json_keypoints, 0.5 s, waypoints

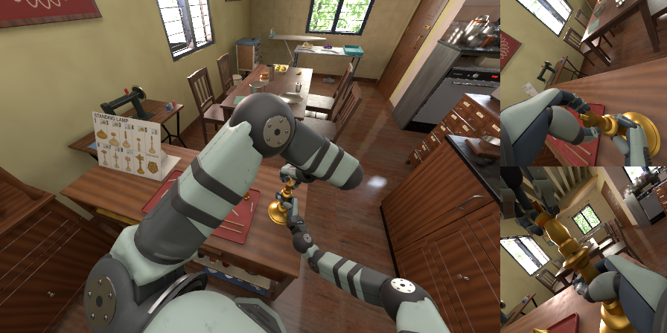R 525 162 957, 17 99 -2, 99 -17 2, 0, tips 13 39 102, 18 42 105, 4 36 103, -10 38 102. L 518 127 1067, 0 1 -100, -39 -92 -1, 30, tips 12 -18 105, 20 -61 105, 5 -61 105, -9 -34 55. Base. Head 33 46. Camera 123 44 1548, 58 37 -72, 54 -84 0
{"right": {"points": [504.2, 43.8, 959.5, 514.7, 163.7, 956.7, 534.5, 160.3, 957.1], "thumb": [13.1, 38.9, 102.0], "index": [18.4, 42.0, 105.1], "middle": [4.0, 36.3, 102.5], "ring": [-10.2, 38.4, 102.4]}, "left": {"points": [518.3, 126.2, 1187.3, 508.0, 104.1, 1067.1, 527.5, 150.4, 1067.4], "thumb": [12.3, -18.2, 104.9], "index": [19.7, -61.0, 105.1], "middle": [5.3, -61.2, 105.4], "ring": [-8.8, -34.2, 54.9]}, "base": [0.0, 0.0, 0.000], "head": [0.570, 0.803]}

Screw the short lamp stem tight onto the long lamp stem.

{"right": {"points": [503.3, 42.4, 957.8, 514.0, 162.3, 955.0, 533.8, 158.9, 955.3], "thumb": [19.0, 49.9, 97.1], "index": [15.5, 23.9, 95.4], "middle": [4.1, 35.1, 101.7], "ring": [-10.2, 38.3, 102.4]}, "left": {"points": [518.4, 126.0, 1187.4, 512.4, 114.2, 1067.3, 523.2, 139.9, 1067.5], "thumb": [13.2, -33.3, 101.5], "index": [19.9, -53.8, 104.4], "middle": [5.3, -52.8, 103.8], "ring": [-8.8, -34.2, 53.9]}, "base": [-0.1, 0.2, 0.000]}
